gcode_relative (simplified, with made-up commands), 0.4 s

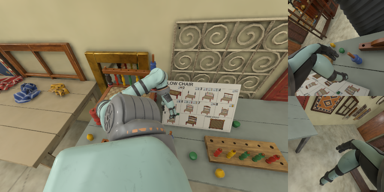R 534 -212 399, -1 0 -100, 100 0 -1, 81, tips 13 -10 103, 18 89 104, 3 90 105. L 191 460 200, -1 1 -100, -44 90 1, 50, tips 13 -8 105, 20 -70 105, 6 -70 106. Base. Head 81 43. Camera 41 84 712, 6 72 -69, 99 -15 -7

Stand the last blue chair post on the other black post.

T2 G91 G1 X2.3 Y-55.9 Z-44.7 A0.1 B-0.2 C-7.9 S50.8
